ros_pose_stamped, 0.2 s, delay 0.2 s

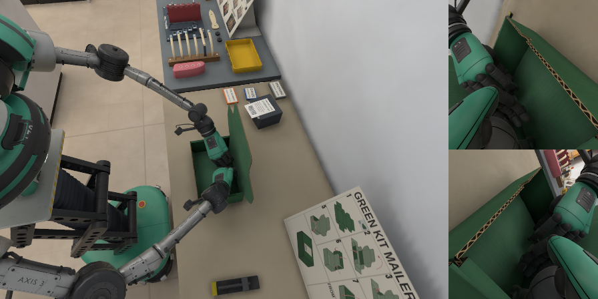R 556 -57 829, 43 0 -90, 0 100 0, 21, tips 15 29 124, 21 65 125, 4 65 125, -12 66 122, -27 68 109. L 557 55 829, 43 0 -90, 0 100 0, 22, tips 15 -28 124, 21 -65 126, 4 -66 125, -13 -66 121, -28 -68 109. Base. Camera 460 -367 1645, 12 49 -86, 98 -20 2
right_pose: {position: {x: 0.5562, y: -0.0566, z: 0.8286}, orientation: {x: 0.000, y: 0.976, z: 0.001, w: 0.219}}
right_gripper: {position: 0.0211}
right_thumb: {thumb_x: 0.0149, thumb_y: 0.0290, thumb_z: 0.1241}
right_index: {index_x: 0.0211, index_y: 0.0650, index_z: 0.1251}
right_middle: {middle_x: 0.0041, middle_y: 0.0651, middle_z: 0.1255}
right_ring: {ring_x: -0.0123, ring_y: 0.0662, ring_z: 0.1217}
right_little: {little_x: -0.0271, little_y: 0.0684, little_z: 0.1091}
left_pose: {position: {x: 0.5566, y: 0.0547, z: 0.8292}, orientation: {x: 0.000, y: 0.976, z: 0.000, w: 0.219}}
left_gripper: {position: 0.0222}
left_thumb: {thumb_x: 0.0150, thumb_y: -0.0282, thumb_z: 0.1241}
left_index: {index_x: 0.0207, index_y: -0.0653, index_z: 0.1256}
left_middle: {middle_x: 0.0036, middle_y: -0.0655, middle_z: 0.1251}
left_ring: {ring_x: -0.0127, ring_y: -0.0659, ring_z: 0.1212}
left_little: {little_x: -0.0276, little_y: -0.0680, little_z: 0.1092}
base: {forward: 0.0000, left: 0.0000, turn_left: 0.000}

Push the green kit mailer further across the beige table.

right_pose: {position: {x: 0.5568, y: -0.0565, z: 0.8281}, orientation: {x: 0.000, y: 0.976, z: 0.001, w: 0.218}}
right_gripper: {position: 0.0213}
right_thumb: {thumb_x: 0.0150, thumb_y: 0.0287, thumb_z: 0.1241}
right_index: {index_x: 0.0211, index_y: 0.0648, index_z: 0.1252}
right_middle: {middle_x: 0.0041, middle_y: 0.0642, middle_z: 0.1250}
right_ring: {ring_x: -0.0123, ring_y: 0.0667, ring_z: 0.1217}
right_little: {little_x: -0.0272, little_y: 0.0686, little_z: 0.1091}
left_pose: {position: {x: 0.5571, y: 0.0547, z: 0.8287}, orientation: {x: 0.000, y: 0.976, z: 0.000, w: 0.219}}
left_gripper: {position: 0.0225}
left_thumb: {thumb_x: 0.0148, thumb_y: -0.0280, thumb_z: 0.1241}
left_index: {index_x: 0.0215, index_y: -0.0657, index_z: 0.1248}
left_middle: {middle_x: 0.0037, middle_y: -0.0657, middle_z: 0.1251}
left_little: {little_x: -0.0277, little_y: -0.0680, little_z: 0.1092}
base: {forward: 0.0097, left: 0.0000, turn_left: 0.000}
